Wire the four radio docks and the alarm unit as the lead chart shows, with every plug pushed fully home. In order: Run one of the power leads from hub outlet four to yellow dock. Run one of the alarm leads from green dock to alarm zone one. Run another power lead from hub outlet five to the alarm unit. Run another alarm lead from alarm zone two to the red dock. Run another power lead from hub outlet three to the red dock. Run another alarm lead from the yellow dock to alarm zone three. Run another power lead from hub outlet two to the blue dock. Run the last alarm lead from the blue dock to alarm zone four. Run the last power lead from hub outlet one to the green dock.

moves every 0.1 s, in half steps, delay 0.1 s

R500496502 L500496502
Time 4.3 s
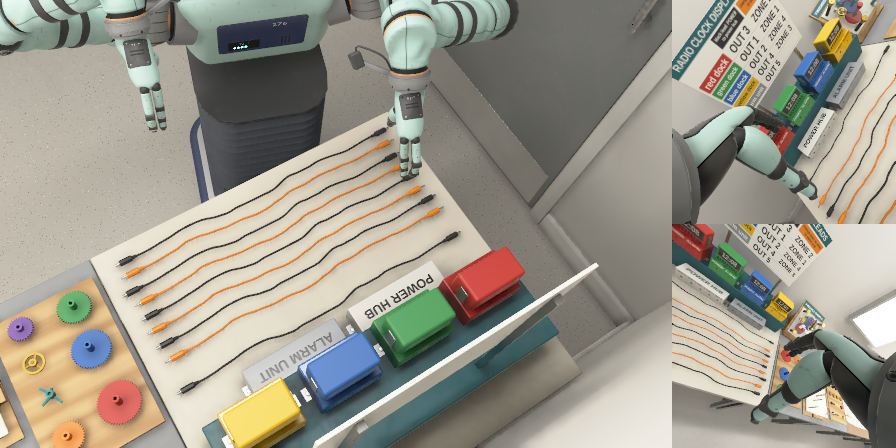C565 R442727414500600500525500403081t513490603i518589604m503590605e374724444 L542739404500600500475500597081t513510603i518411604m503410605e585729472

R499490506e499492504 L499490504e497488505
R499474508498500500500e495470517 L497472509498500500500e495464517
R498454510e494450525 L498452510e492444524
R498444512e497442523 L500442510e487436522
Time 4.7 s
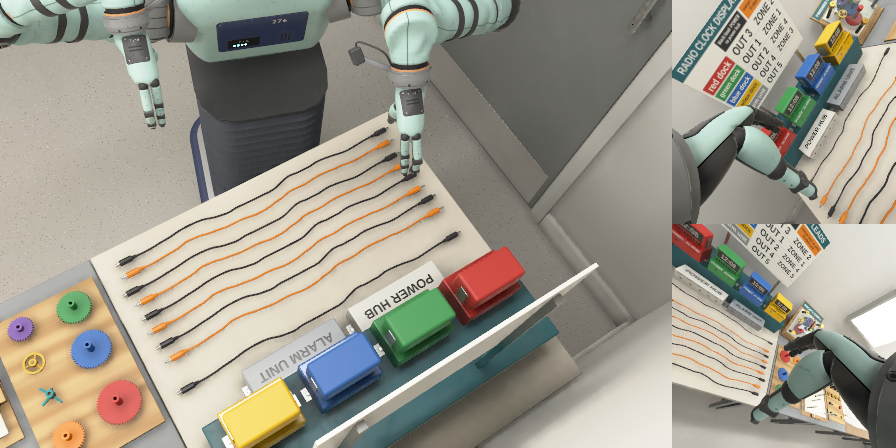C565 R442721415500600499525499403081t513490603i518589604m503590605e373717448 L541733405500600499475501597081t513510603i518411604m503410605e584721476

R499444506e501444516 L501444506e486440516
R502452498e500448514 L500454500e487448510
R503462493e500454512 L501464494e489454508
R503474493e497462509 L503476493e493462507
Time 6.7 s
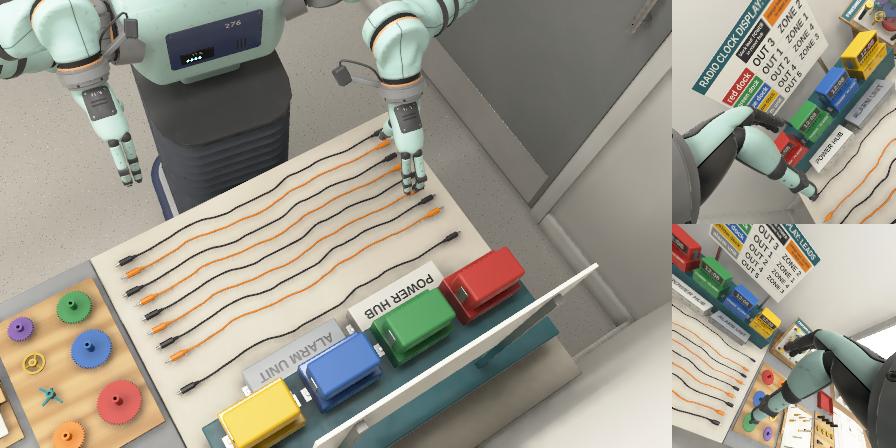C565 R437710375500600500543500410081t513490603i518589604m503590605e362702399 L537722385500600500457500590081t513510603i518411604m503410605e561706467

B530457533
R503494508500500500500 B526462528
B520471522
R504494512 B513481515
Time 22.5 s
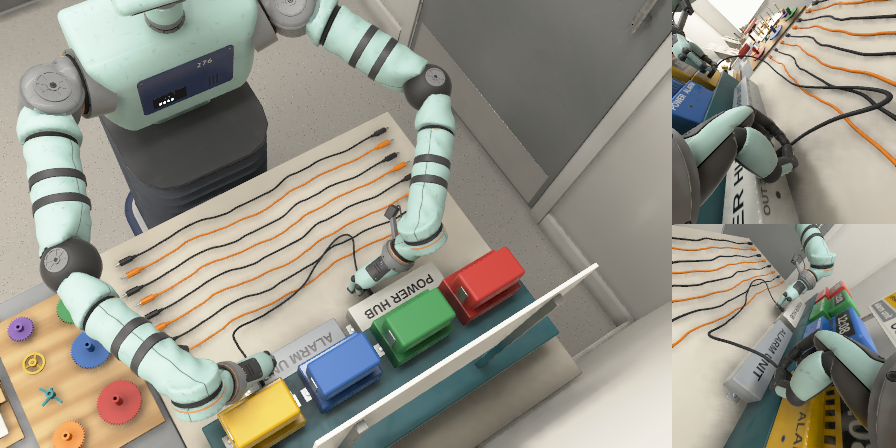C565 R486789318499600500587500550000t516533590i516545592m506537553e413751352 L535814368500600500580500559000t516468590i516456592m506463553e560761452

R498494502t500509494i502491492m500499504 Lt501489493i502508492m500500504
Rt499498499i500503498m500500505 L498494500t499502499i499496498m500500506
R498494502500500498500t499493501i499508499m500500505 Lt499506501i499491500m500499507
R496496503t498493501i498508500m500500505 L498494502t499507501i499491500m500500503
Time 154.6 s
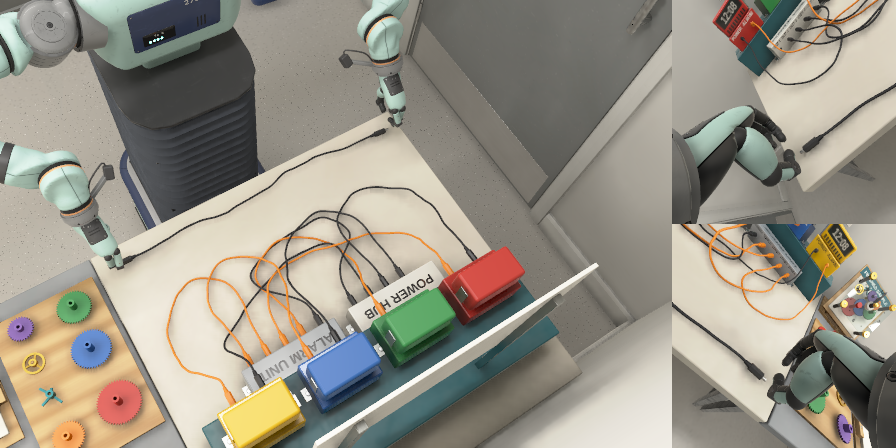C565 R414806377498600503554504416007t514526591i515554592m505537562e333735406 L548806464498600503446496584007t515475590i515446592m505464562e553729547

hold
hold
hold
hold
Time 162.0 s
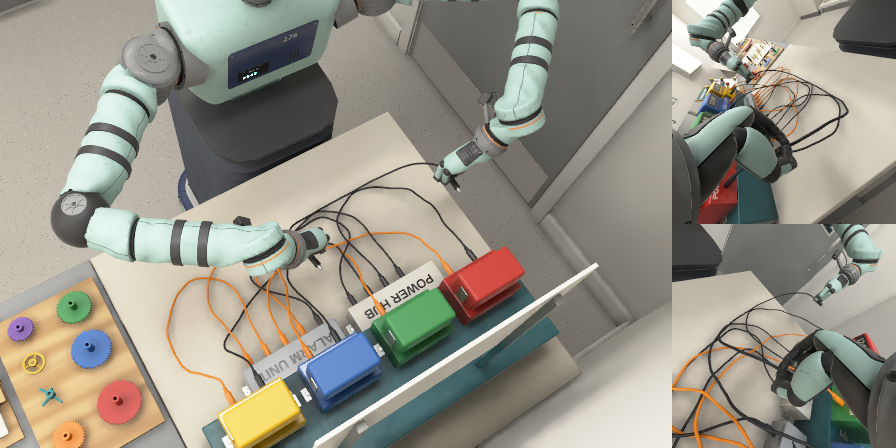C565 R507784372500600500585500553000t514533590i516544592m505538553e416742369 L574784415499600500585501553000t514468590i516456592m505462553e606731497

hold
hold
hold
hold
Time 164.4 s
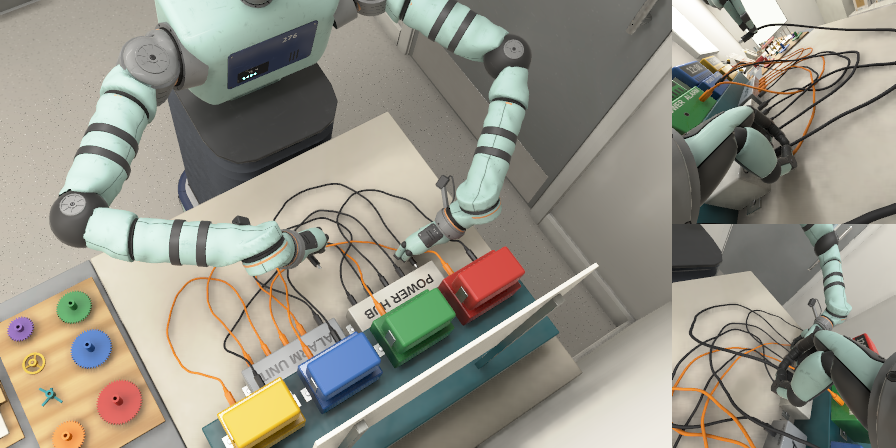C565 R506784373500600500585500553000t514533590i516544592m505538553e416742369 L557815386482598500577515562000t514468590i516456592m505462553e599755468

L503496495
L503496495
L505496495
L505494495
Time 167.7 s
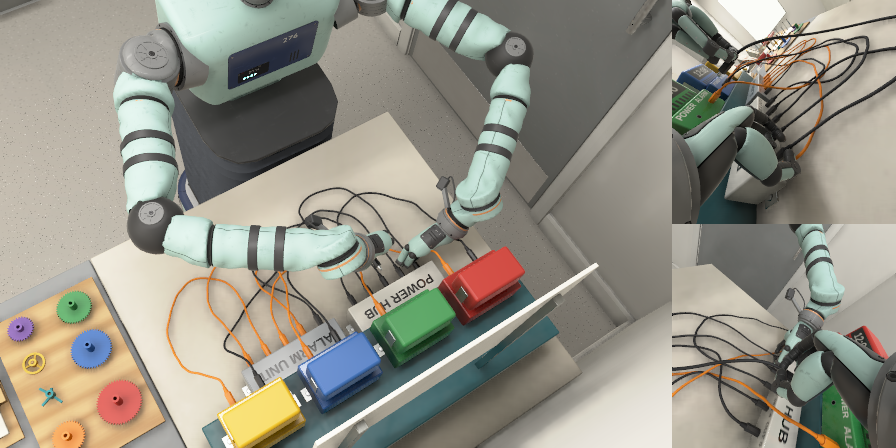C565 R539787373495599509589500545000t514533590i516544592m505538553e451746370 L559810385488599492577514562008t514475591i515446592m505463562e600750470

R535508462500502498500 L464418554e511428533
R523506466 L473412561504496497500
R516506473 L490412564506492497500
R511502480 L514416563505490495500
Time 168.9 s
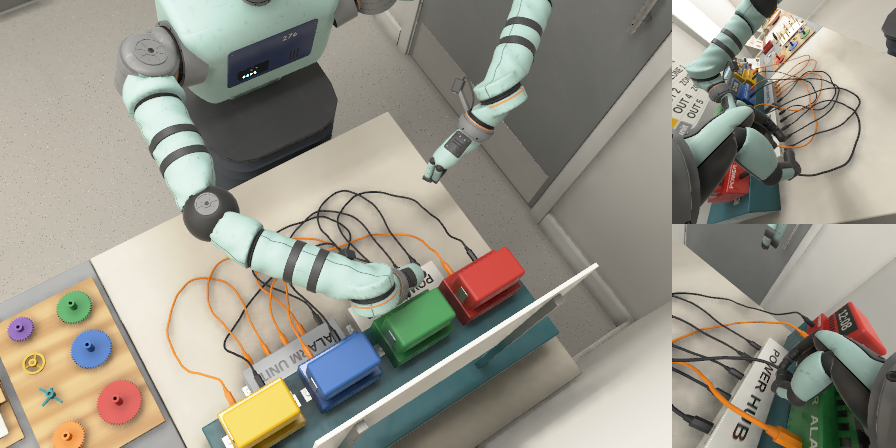C565 R549789361496600509590500544000t514533590i516544592m505538553e466748376 L568778415500600499566501575007t515474590i515446592m505464562e604725501

hold
hold
hold
hold
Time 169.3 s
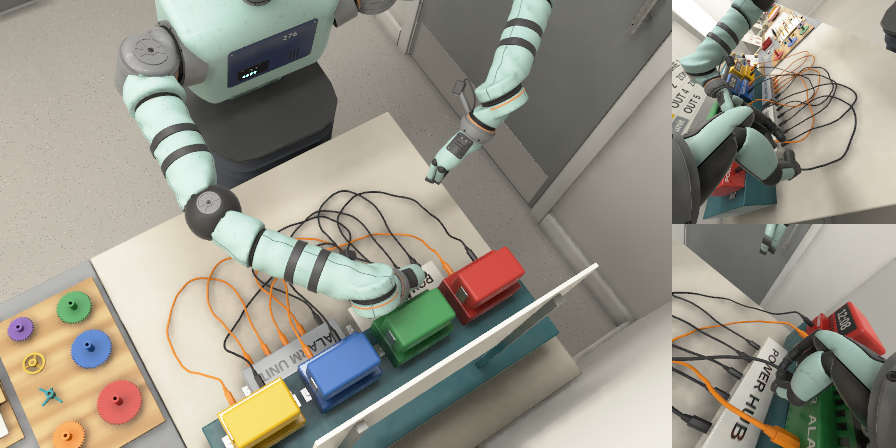C565 R549789361496600509590500544000t515533590i516544592m505538553e466748376 L568779415499600499566501575007t515474590i515446592m505464562e604726501

hold
L497498496
hold
hold
L498496500
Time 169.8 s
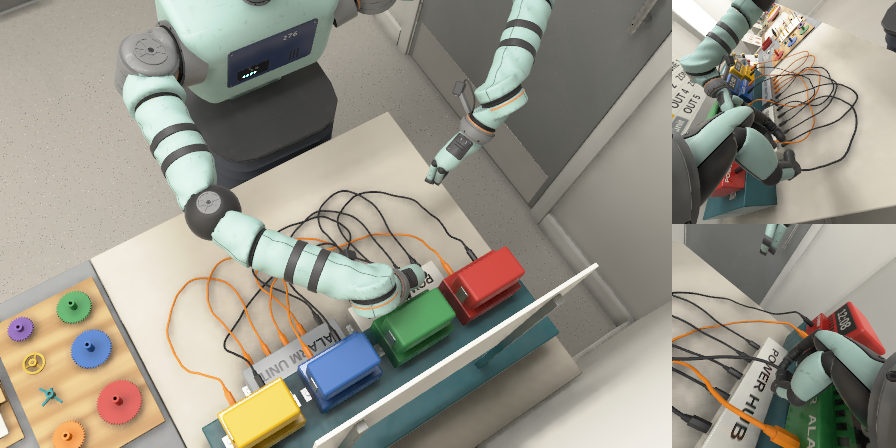C565 R549789361496600509590500544000t515533590i516544592m505538553e466748376 L568779414499600499566501575007t515474590i515446592m505464562e604726500

hold
hold
R501496494496500499500
R503494491491500495500
R502494488491500495500
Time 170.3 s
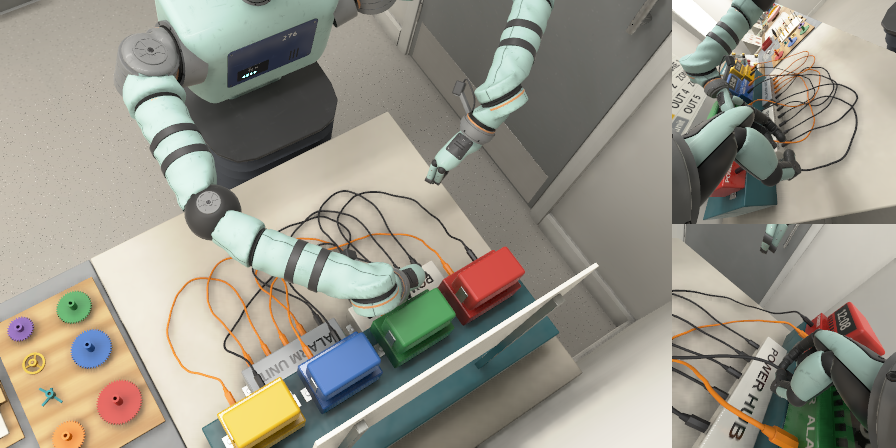C565 R550789361497600506590500544000t515532590i516544592m505538553e465748375 L568779415499600499566501575007t515474590i515446592m505464562e604726500

R503494483491502495500
R505494481491502495500
R506496485
R504496485498500498500
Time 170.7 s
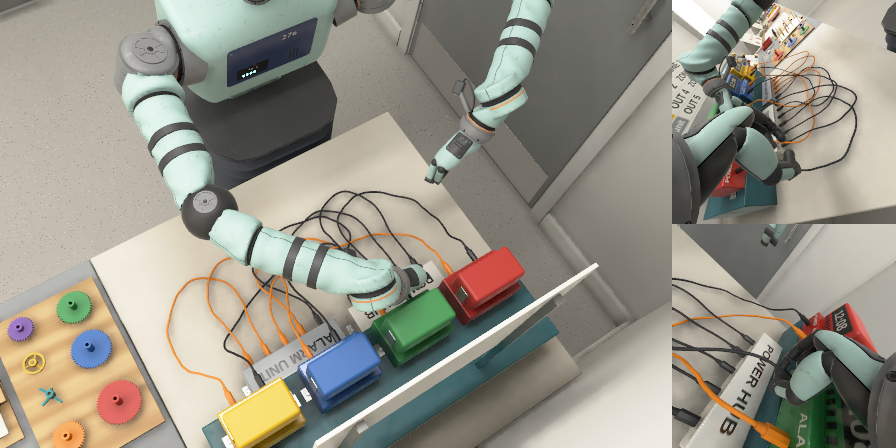C565 R551789359500600500590500544000t517532591i516544593m505538553e465748375 L568779415500600499566501575007t515474590i515446592m505464562e604726500

R502496488
R499496492t501522484i505479481
R497498496
R495496497
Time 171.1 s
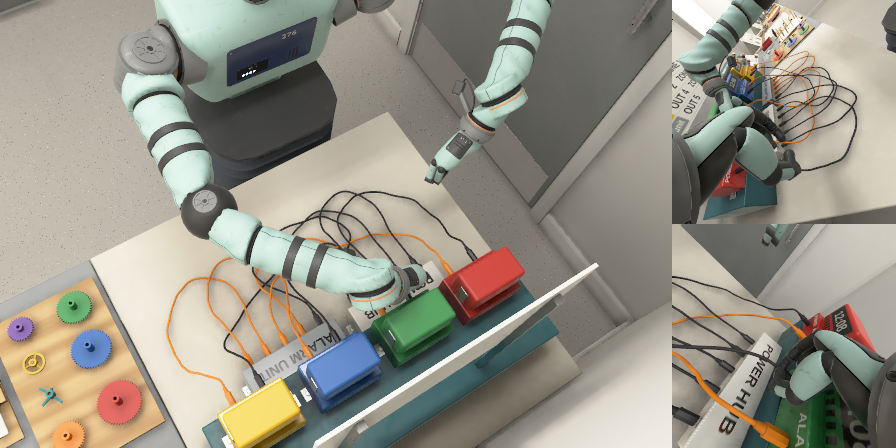C565 R550789359500600500590500544000t517532590i516544593m505538553e464748375 L568779414499600499566501575007t515474590i515446592m505464562e604726500

hold
R497496496
hold
hold
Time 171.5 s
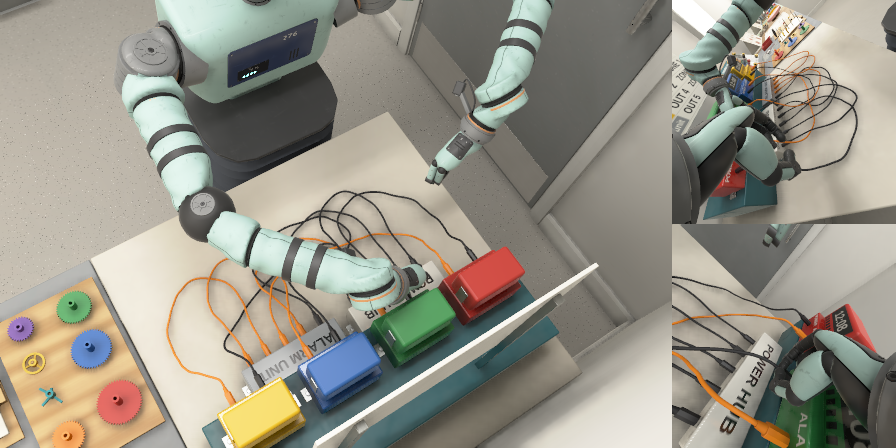C565 R550789359500600500590500544000t517532590i516544593m505538553e464748375 L568779414499600499566501575007t515474590i515446592m505464562e604726500

hold
R498496498t501519486i504481484
R498496502t500510493i502491492m500499504
Rt499498499i500504498m500499507
Rt499494500i499509499m500500506
Rt499493501i499509500m500500505
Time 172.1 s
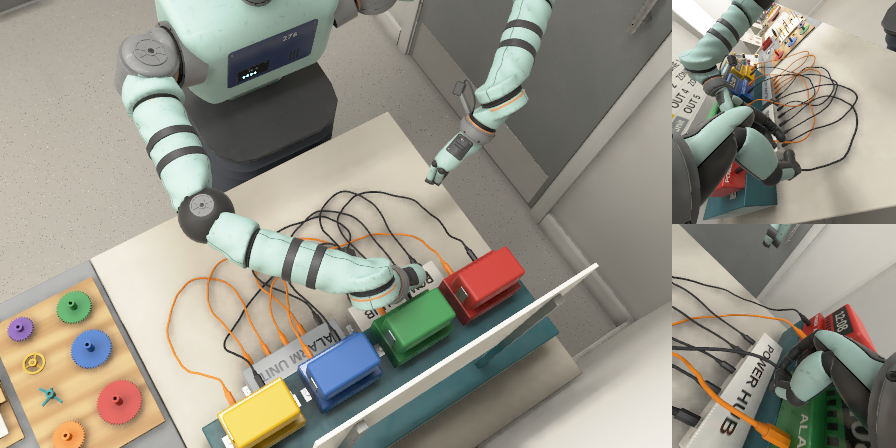C565 R550789359500600500590500544000t516531590i516546591m505537558e463748374 L568779414499600500566501575007t515474590i515446592m505464562e604726500

R495494505t499494501m500499503e500492498
R486476516t499498500i499502500m500500502 Le497492492
R477460532m500500501
R459466559500502500500i500499500
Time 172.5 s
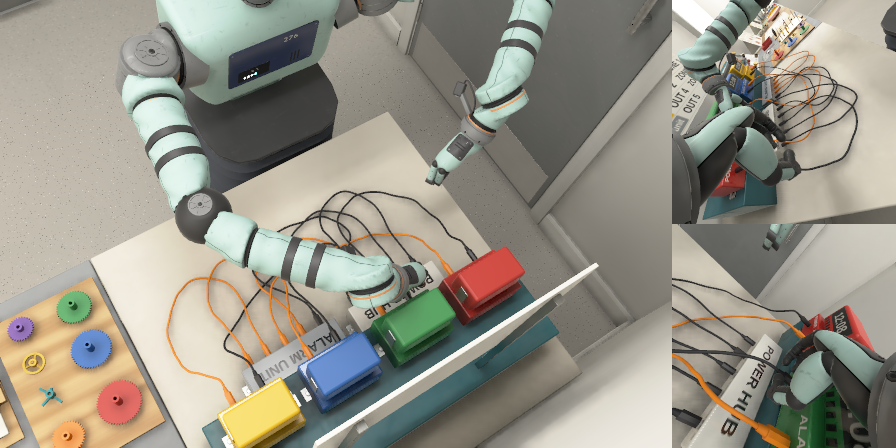C565 R549785363500600499590500544008t515525590i515554592m505537562e459744372 L569779414499600499566501575007t515474590i515446592m505464562e604724500

R442484582
R431492592502502500500
R426492582502502500500
R413480542502506502500
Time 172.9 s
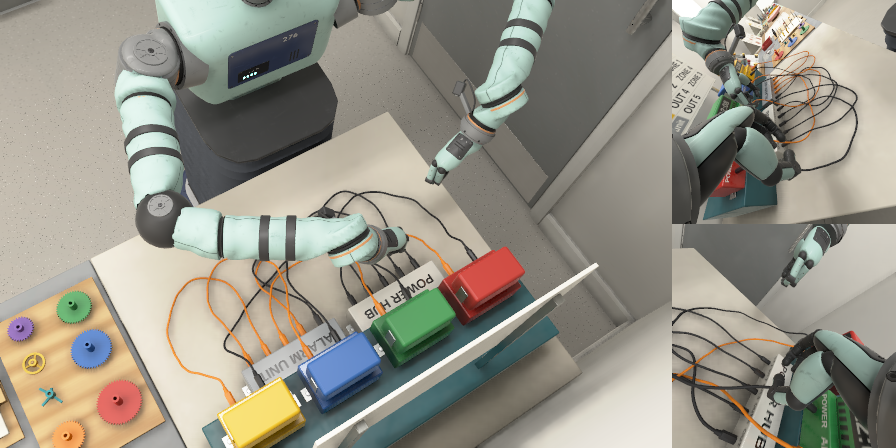C565 R535782381501600499591500542007t514525590i515553592m505536562e442740368 L568779414499600499566501575007t515474590i515446592m505464562e604724500

R401470499502510502500e406470496
R397464476502510502500
R397464465502510502500
R407474464502510502500
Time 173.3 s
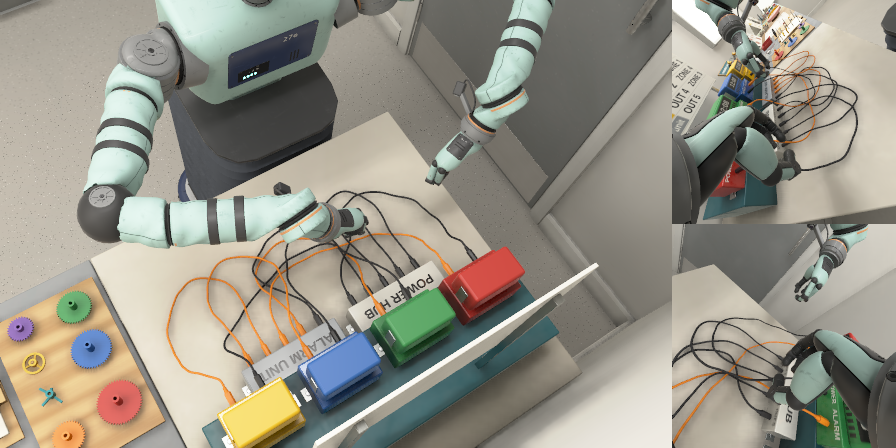C565 R517776379501600499594500535007t514525590i515553592m505536562e419734369 L568779414499600499566501575007t515474590i515446592m505464562e604724500

R420486466502510502500
R439504471500508502500
R454520475500506502500 L500498502
R467524481500504502500
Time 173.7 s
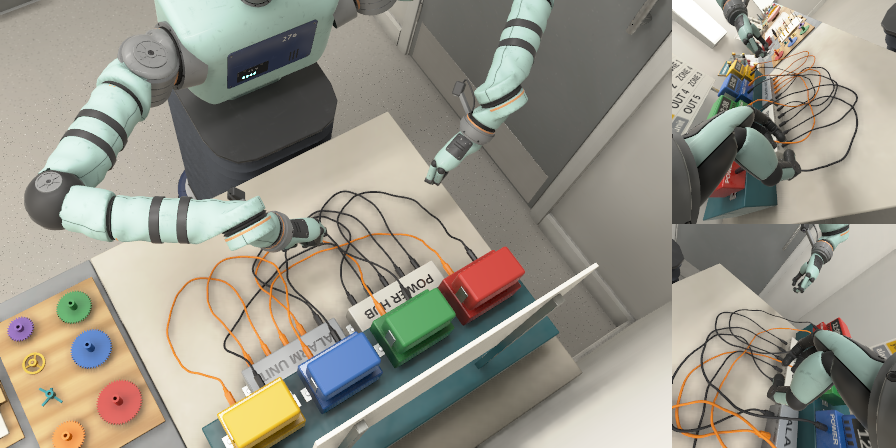C565 R501776372501600499596500529007t514525590i515553592m505536562e406734373 L568779414499600499566501575007t515474590i515446592m505464562e604724500

R478520487
R487510494500502500500
hold
hold
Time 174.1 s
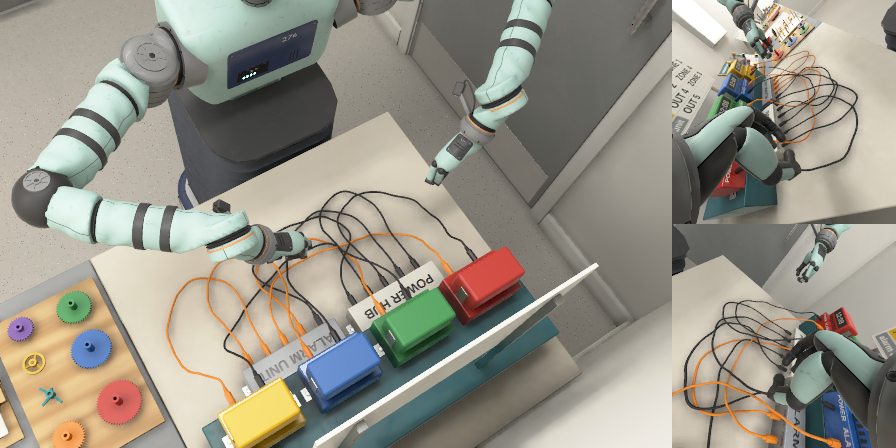C565 R497779369500600500596500527007t514525590i515553592m505536562e403735374 L568779414499600500566501575007t515474590i515446592m505464562e604724500

hold
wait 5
L499496504
hold
hold
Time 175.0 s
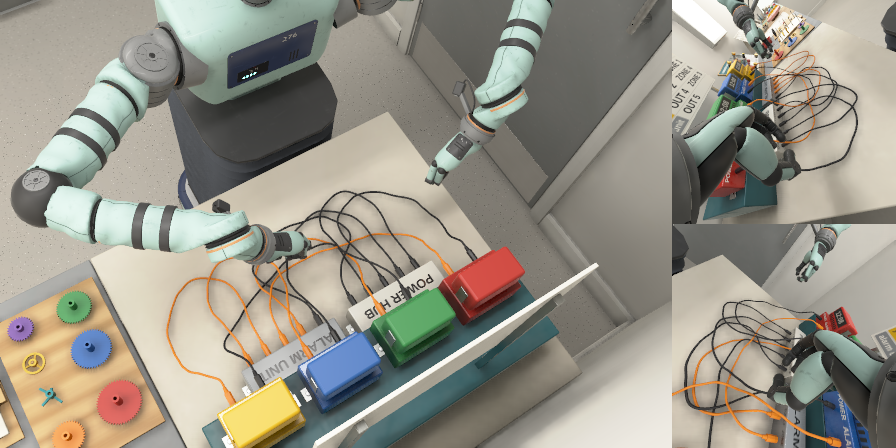C565 R497779369500600500596500527007t514525590i515553592m505536562e403735374 L568779415499600500566501575007t515474590i515446592m505464562e604724501

hold
hold
hold
hold
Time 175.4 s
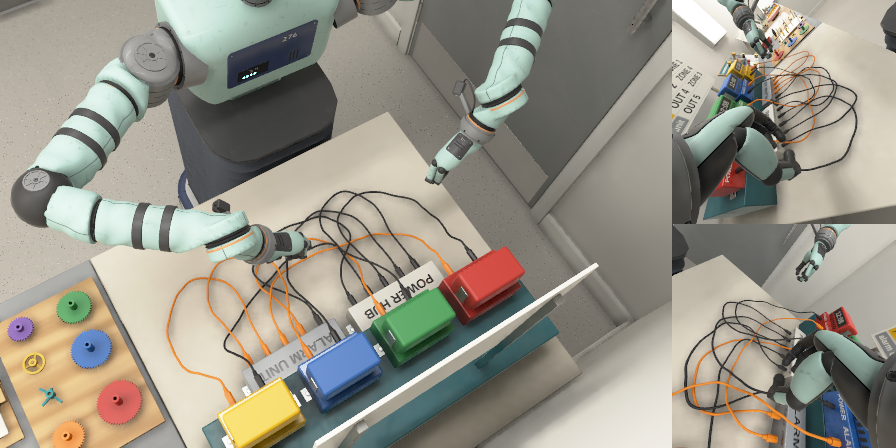C565 R497779369500600500596500527007t514525590i515553592m505536562e403735374 L568779415499600500566501575007t515474590i515446592m505464562e604724501

hold
hold
hold
hold
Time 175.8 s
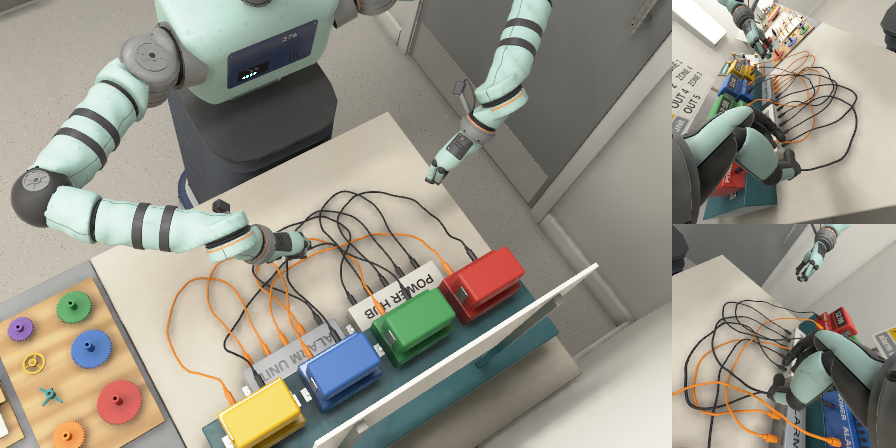C565 R497779369500600500596500527007t514525590i515553592m505536562e403735374 L568779415499600500566501575007t515474590i515446592m505464562e604724501

done
